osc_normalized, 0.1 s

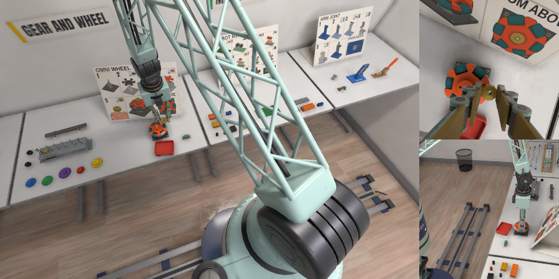R 689 224 101, 0 1 -100, 8 -100 -1, 28. Camera 44 188 919, 47 -16 -87, -32 -95 0

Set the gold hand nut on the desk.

[0.013, -0.085, -0.041, -0.006, 0.007, -0.046, 0.74]
